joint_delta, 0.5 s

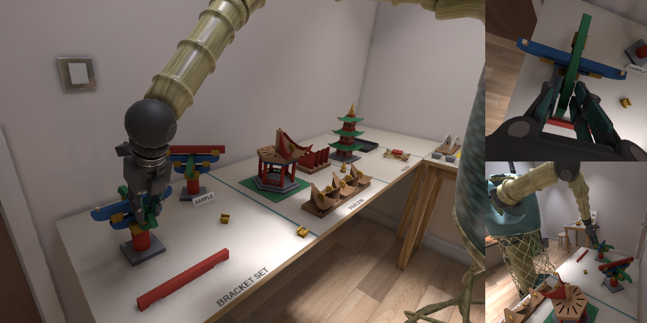R joints 103 19 48 106 68 60 121, 728 -40 167, 34 -16 -93, -42 -91 1, 25. Torso joints 814. Camera 329 357 502, 35 -86 -38, -92 -38 3

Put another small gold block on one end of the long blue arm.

R538518511531531513484500
